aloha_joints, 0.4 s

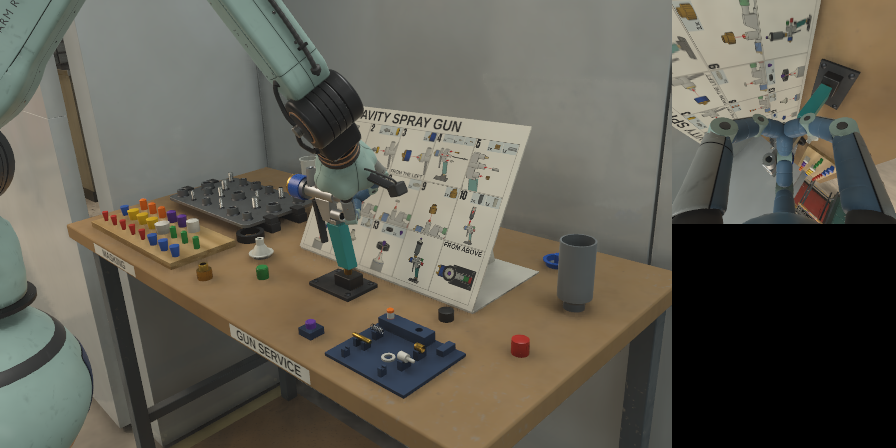R joints 34 25 116 78 46 103, 485 -143 946, 56 41 -72, -81 45 -38, 0, tips 0 -8 133, 8 4 133, -5 4 131. Torso joints 260. Base. Camera -167 -835 1268, 62 70 -35, 73 -68 -7
[0.591, 0.436, 2.021, 1.370, 0.809, 1.800, 0.00, 0.000, -0.008, 0.133, 0.008, 0.004, 0.133, -0.005, 0.004, 0.131, 0.260, 0.000, 0.000, 0.000]

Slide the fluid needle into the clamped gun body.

[0.580, 0.433, 2.030, 1.381, 0.801, 1.794, 0.00, 0.000, -0.002, 0.129, -0.001, -0.001, 0.126, 0.000, 0.000, 0.127, 0.260, 0.000, 0.000, 0.000]
